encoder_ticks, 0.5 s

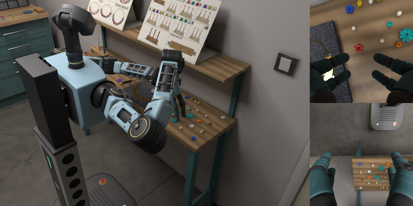R joints 65 110 -28 136 125 -109 -53, 250 -352 1071, 0 1 -100, 0 100 1, 112, tips 19 -66 131, 19 66 131, -19 66 131, -19 -66 131. L joints 67 -1 -77 82 -141 90 -30, 511 -96 856, 45 -3 -89, -25 -96 -10, 40, tips 19 28 112, 19 -28 112, -19 -28 112, -19 28 112. Torso joints 635. Base. Camera -360 -943 1706, 55 60 -58, 74 -67 1
2790,3295,1724,3595,3467,810,1444,112,19,-66,131,19,66,131,-19,66,131,-19,-66,131,2805,2041,1168,2983,440,3077,1709,40,19,28,112,19,-28,112,-19,-28,112,-19,28,112,635,0,0,2048

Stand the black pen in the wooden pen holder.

2792,3299,1721,3595,3466,811,1440,112,19,-66,131,19,66,131,-19,66,131,-19,-66,131,2805,2038,1167,2981,440,3077,1709,39,19,28,112,19,-28,113,-19,-27,112,-19,28,112,635,6,142,2049
